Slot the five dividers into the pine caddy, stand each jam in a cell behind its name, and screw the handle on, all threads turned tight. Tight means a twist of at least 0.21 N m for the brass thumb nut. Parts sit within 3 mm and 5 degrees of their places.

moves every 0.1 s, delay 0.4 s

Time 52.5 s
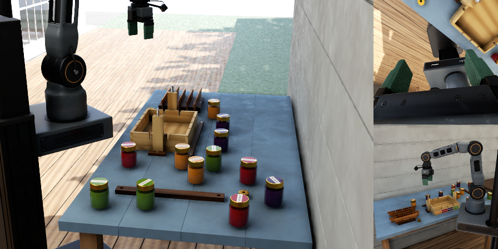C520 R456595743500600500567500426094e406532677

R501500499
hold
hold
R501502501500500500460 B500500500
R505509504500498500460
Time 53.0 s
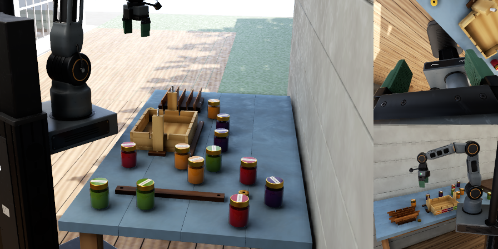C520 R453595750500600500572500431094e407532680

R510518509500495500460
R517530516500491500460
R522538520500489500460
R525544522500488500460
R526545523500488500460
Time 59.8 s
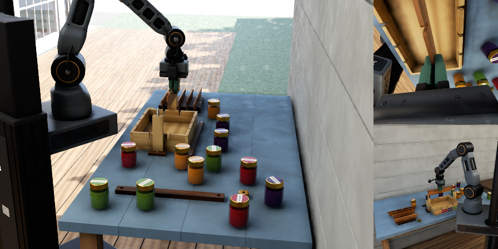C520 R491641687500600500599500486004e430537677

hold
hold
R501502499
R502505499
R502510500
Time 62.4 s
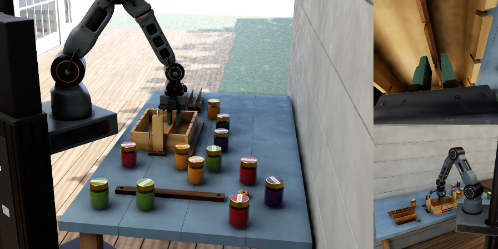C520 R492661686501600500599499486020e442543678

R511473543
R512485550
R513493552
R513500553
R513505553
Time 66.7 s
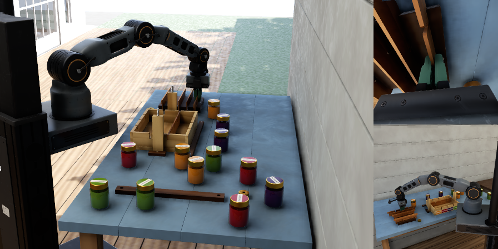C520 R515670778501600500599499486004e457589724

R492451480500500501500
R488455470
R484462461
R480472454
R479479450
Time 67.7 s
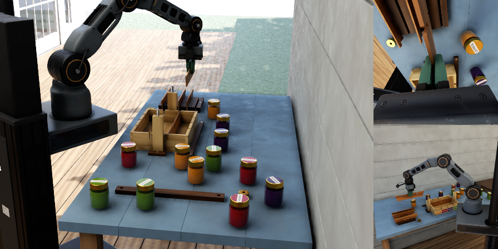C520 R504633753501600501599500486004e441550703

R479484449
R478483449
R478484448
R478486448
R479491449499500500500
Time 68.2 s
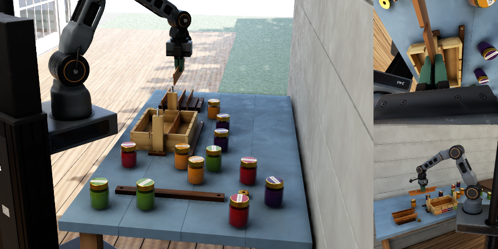C520 R493625727500600501599500486004e426537686

R481508453
R483526459
R487543470
R492551480
R495555488
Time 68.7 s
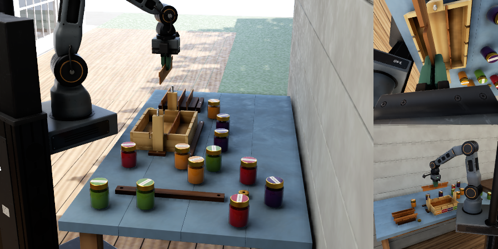C520 R481618700501600501599499486004e408532675

R497552493
R498543496
R499532499
R499517500
R500506500
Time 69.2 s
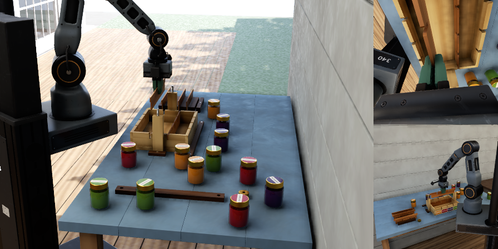C520 R476642689500600500599500486004e419534676

R500500500
hold
R500500500
R501502500
R501505500
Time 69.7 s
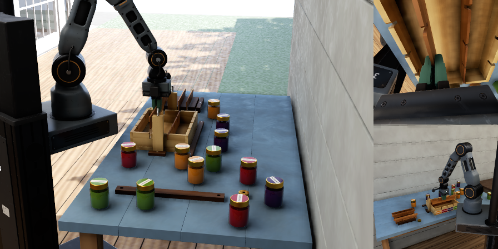C520 R476654688500600500599500486004e427536678

R501509500
R500513500
R500516499
R500518500
R500518500
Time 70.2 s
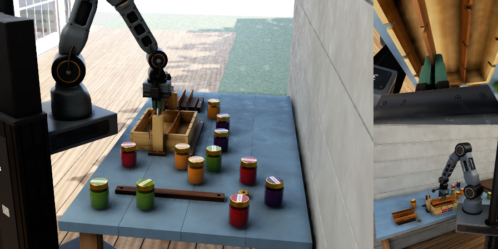C520 R476656688500600500599500486004e429537678

R500518500
R500518500
R500517500500500500516
R500510500
R500503500
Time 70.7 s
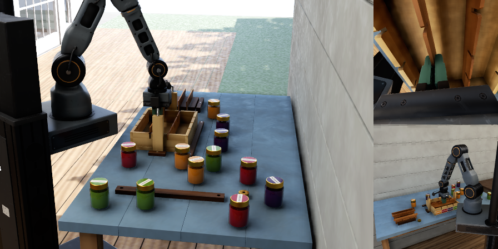C520 R476665688500600500599500486004e437541680

hold
hold
hold
hold
hold
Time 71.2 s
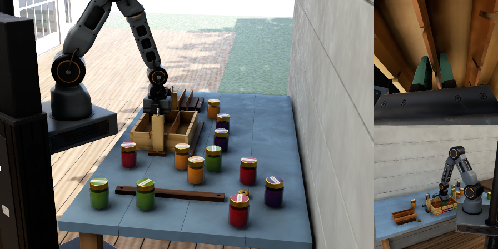C520 R476670688500600500599500486020e441543681

R500490500
R500479500
R500467501
R500461505
R501457513
R501456523
R502463535
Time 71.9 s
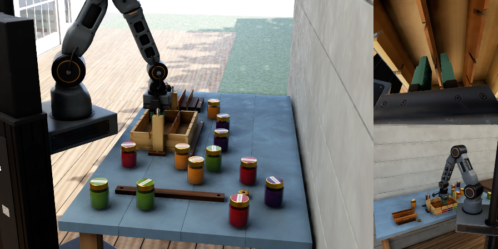C520 R476662688500600500599500486020e434539679

R502472545
R502484551
R503492553
R503500555
R502505555
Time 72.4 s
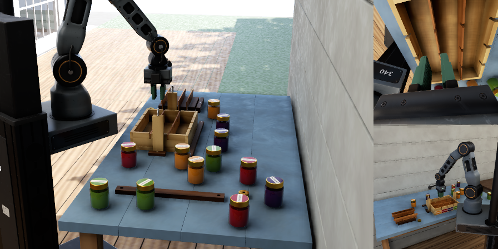C520 R477642702501600499599499486020e419534680

R502508555
R502510555
R502512555
R502513555
R502513555
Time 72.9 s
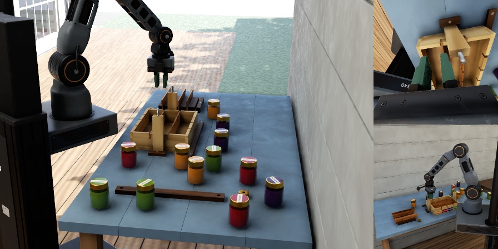C520 R478641729500600499599500486020e426538691

R502514554
R502516554
R502518553
R502521550
R502523546
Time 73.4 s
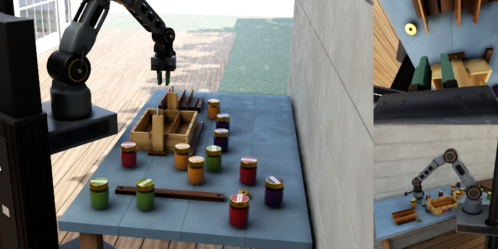C520 R479647757500600499599500486020e434547707

R501524534
R500522520
R500514508
hold
R500501501
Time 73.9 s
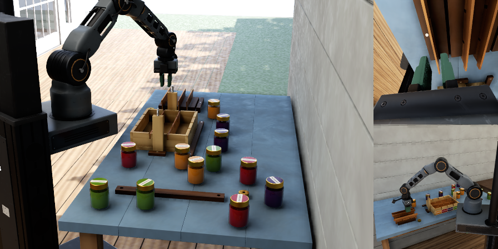C520 R480657781500600499599500486020e439563723

hold
R500501501
R500505500
R500509500
R500513500
R500516501
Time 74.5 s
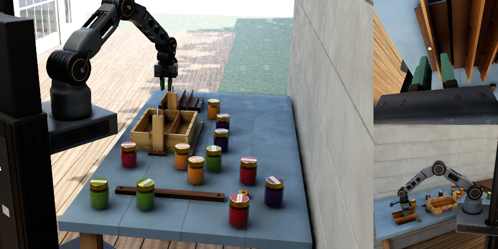C520 R480661783500600500599500486020e439566725

R500518501
R500517500
R500511499
hold
hold
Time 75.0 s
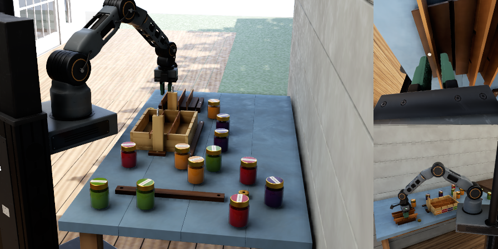C520 R480668784500600500599500486020e441569727

R500500500500500500480
hold
hold
hold
hold
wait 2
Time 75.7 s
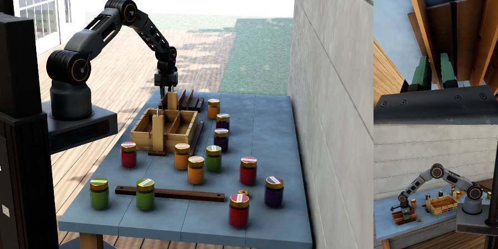C520 R480670784500600500599500486016e441571728

hold
R500489500
R500478499500501500500
R500466494500506500500
R500461486500511500500
R501459474500515500500
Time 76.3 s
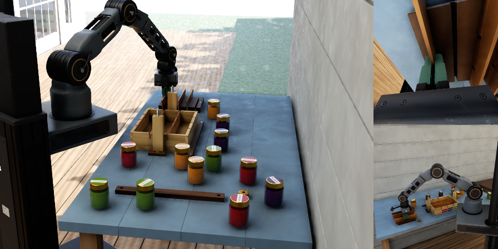C520 R480670783500600500599500486004e441570727

R501462462500517501500
R501466455500517501500
R501470451499518500500
R501474449499518500500
R501477448499518500500
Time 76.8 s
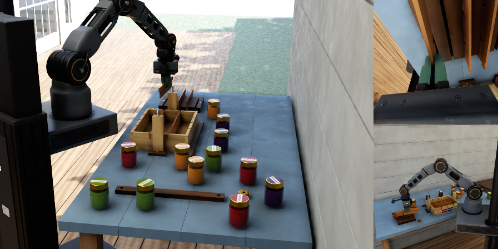C520 R480652776501600500595499470004e437555717

R501479447499518500500
R501480446499518500500
R501481445500518500500
R502482446500517501500
R502483445499518501500
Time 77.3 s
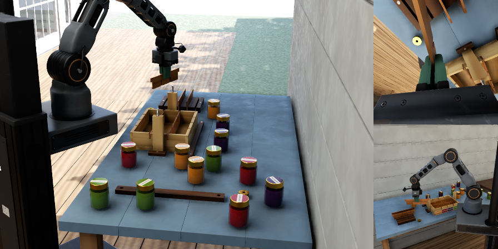C520 R481638750501600500581500441004e429541698

R501484445499518500500
R501486444499518500500
R501488444499518500500
R502492443499518500500
R501498443499518500500
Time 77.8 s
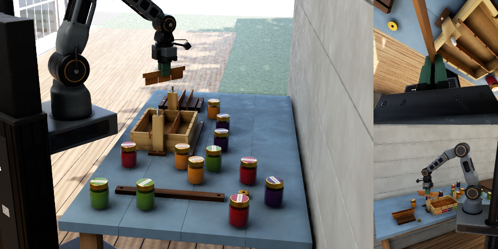C520 R481628722500600500558500419004e418534682

R501507444499518500500
R502516447499517500500
R502528453499517500500
R501539461499518500500
R500547472499518500500
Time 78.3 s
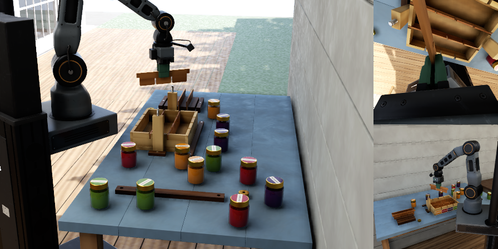C520 R481624693501600500529500404004e410532675

R500548483500516500500
R500542491500513500500
R500532496500510500500
R500518498499506499500
hold
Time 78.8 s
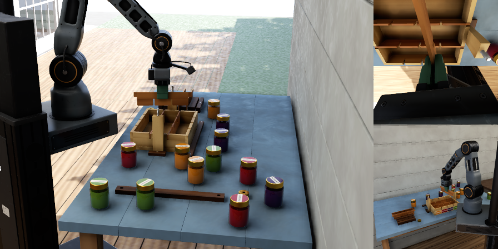C520 R481642673500600500498500400004e422535673

R500500500500500500500
hold
R500500500
hold
R500502501
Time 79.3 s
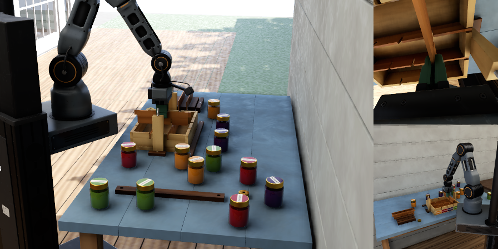C520 R481654671501600499486499401004e429537672

R501505501
R501510501
R500513500
R500516500
R500518500
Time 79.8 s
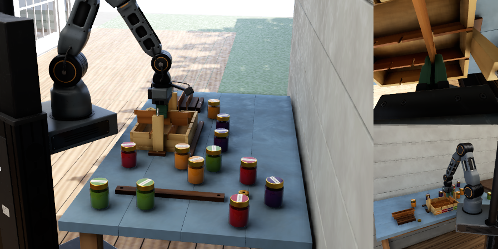C520 R481654672500600500486500401004e430537672

R500519500
R499518500
R499517500
R500516500501500500517
R501510500
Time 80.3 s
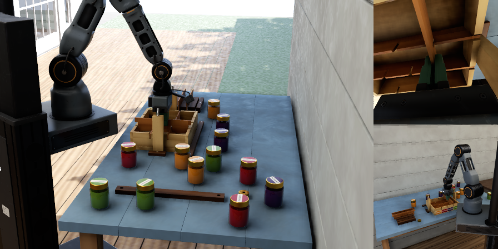C520 R482663672500600500486500401004e438541672

R500504500
hold
hold
hold
hold
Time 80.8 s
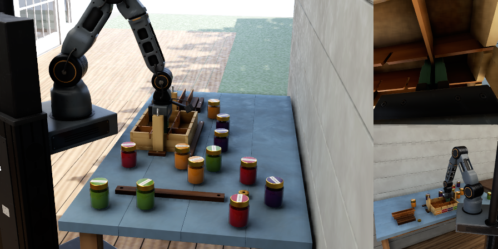C520 R482669672500600501486501401009e444544672

hold
R500490500
R500478500500499500500
R500467502500495500500
R501461505500490500500
R503456513500486500500
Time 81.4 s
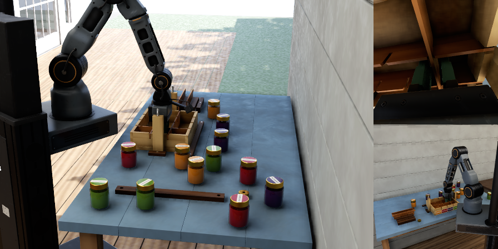C520 R482669672500600501486501401021e443543672

R504454522500484500500
R505459534500482501500
R506467542500482501500
R507476548500482500500
R507482551500482500500
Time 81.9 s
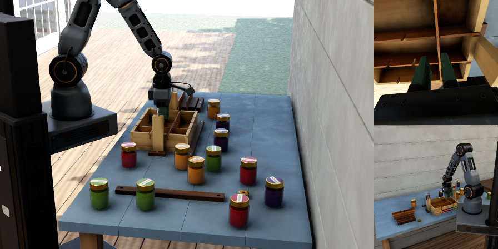C520 R482650675501600500502500400021e425535674

R508488554500482500500
R508492555500482500500
R508496556501482501500
R508499556501482501500
R508501556501482500500
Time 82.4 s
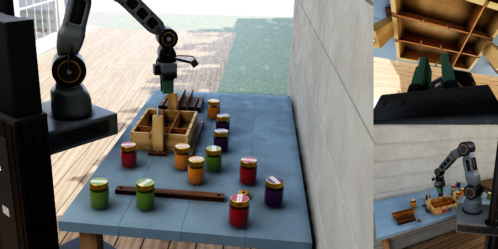C520 R485635698500600499533499406021e421535679

R507502556501482500500
R507503556501482500500
R508505556500482500500
R508507556500482500500
R508509555501482500500
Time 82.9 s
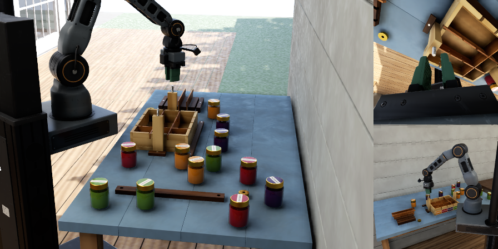C520 R490633727500600499562500421021e430539691

R508513554501482500500
R507517553501482500500
R506524551501482500500
R506531546501482500500
R506539537501482500500
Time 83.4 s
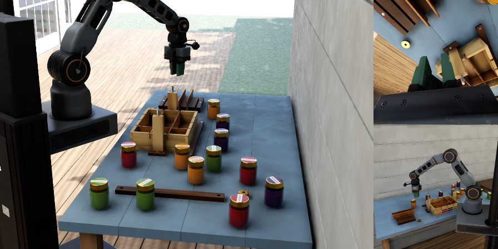C520 R494636755500600499583500445021e439550706

R504543528501483499500
R502538516501486499500
R501530508500490500500
R501518502500495500500
hold
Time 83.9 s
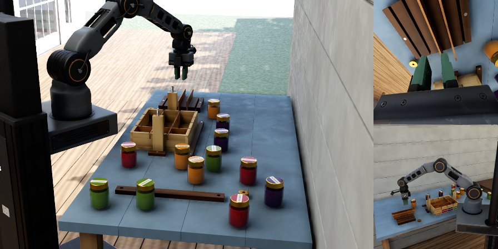C520 R497650778500600500597500474021e446568722

hold
R500500500
R500501500
R500505500
R500510500
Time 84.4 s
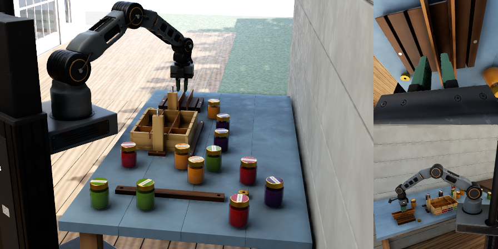C520 R497660781500600500599500486021e448573724

R500514500
R500515500
R500517500
R500517500
R500511500
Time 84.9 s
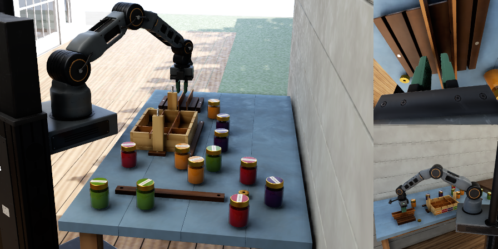C520 R498664781500600500599500486021e448575725

hold
hold
R500500500501500500480
hold
hold
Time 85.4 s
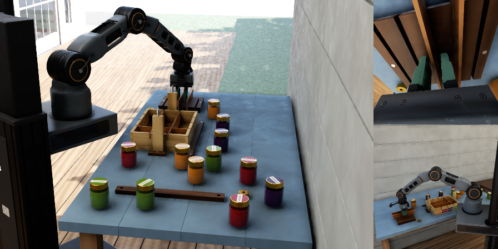C520 R497670781500600500599500486021e449578726

hold
hold
hold
hold
hold
R500489500
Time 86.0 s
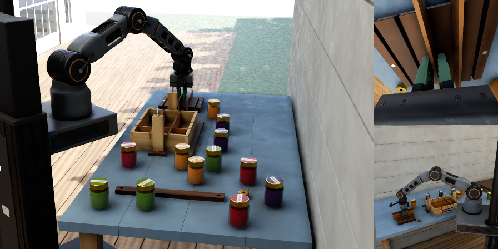C520 R497670781500600501599500486004e449578726

R500477500
R500465499500506500500
R500458496499512501500
R499451491499516500500
R498448485500518500500
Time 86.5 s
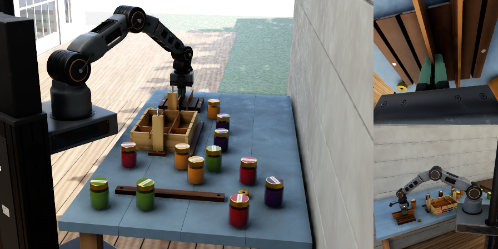C520 R497666781500600501599500486004e449575725

R497451476500519500500
R496456468500519500500
R494463459500519500500
R493470453500520501500
R493479449499520501500
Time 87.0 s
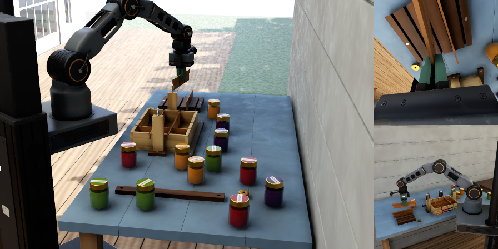C520 R497642775501600501591500459004e443560717

R493486446499519501500
R493492444499519500500
R492497444500520500500
R492500444499520500500
R492501443499520500500
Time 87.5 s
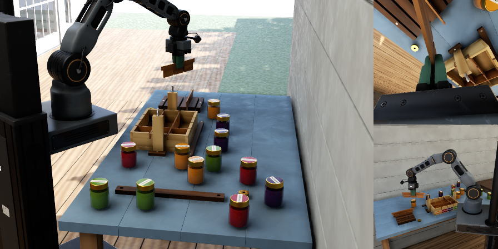C520 R493628750500600501572500430004e434544700

R493502444499519500500
R493506445500519500500
R492510445500519500500
R492515446499520500500
R493522448499520500500
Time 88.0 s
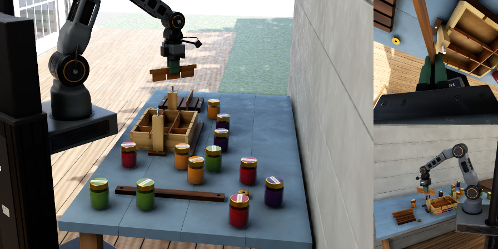C520 R489627721501600500543500410004e424536685

R494529453499519500500
R495538462500519500500
R496543473500518500500
R498539485499515500500
R499530493499510500500
